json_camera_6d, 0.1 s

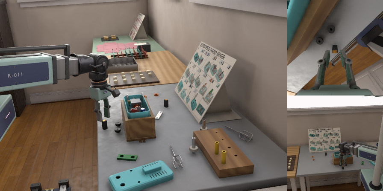R -168 85 1196, 6 93 36, -62 31 -72, 31. Base. Camera 562, -5 -93 -36
{"arm": {"position": [-0.168, 0.085, 1.196], "rotation": [0.783, 0.181, -0.595, -0.620, 0.314, -0.720], "gripper": 0.031}, "base": [0.000, 0.000, 0.000]}

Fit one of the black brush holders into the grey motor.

{"arm": {"position": [-0.167, 0.097, 1.201], "rotation": [0.783, 0.181, -0.596, -0.620, 0.313, -0.720], "gripper": 0.032}, "base": [0.000, 0.000, 0.000]}
